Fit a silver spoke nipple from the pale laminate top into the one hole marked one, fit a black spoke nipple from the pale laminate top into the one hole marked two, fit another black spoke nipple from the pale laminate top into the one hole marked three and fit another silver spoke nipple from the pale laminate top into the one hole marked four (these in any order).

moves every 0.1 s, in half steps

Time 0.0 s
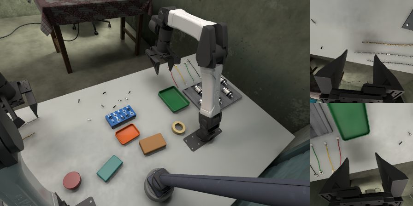C550 R531635410501600497418499443075 L409635326502600498418500443075

L500500500500500500460
L504502502501506498460
L509502505503518495460
L514506507505534491463
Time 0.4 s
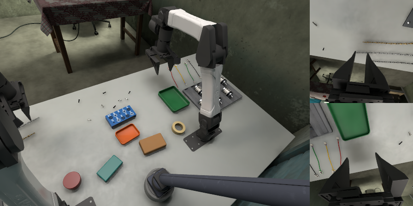C550 R531635410501600497418499443075 L410635326503600499415502447031

L525510513508552489500
L535514516509564487500
L542518520508570484500
L546516524510572485500
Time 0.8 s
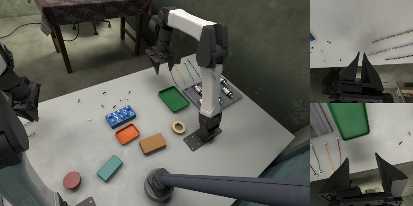C550 R531635410501600497418499443075 L417638329513599501401513491012

L548516530513574484500
L550518529513574484500
L551518527513572484500
L554520526516574483500
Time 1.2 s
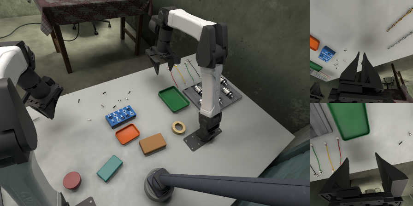C550 R531635410501600497418499443075 L426641335524597501411522541012

L552520530518574482500
L554522531518572482500
L556524532520570483500
L557524530523570483500
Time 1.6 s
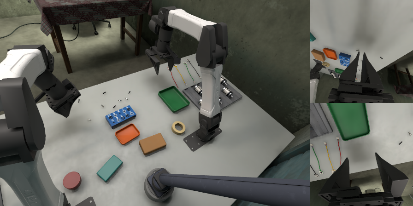C550 R531635410501600497418499443075 L435644340534594499440522577012

L557522530524572481500
L554520531525570479500
L554520531527568478500
L550520526527560478500
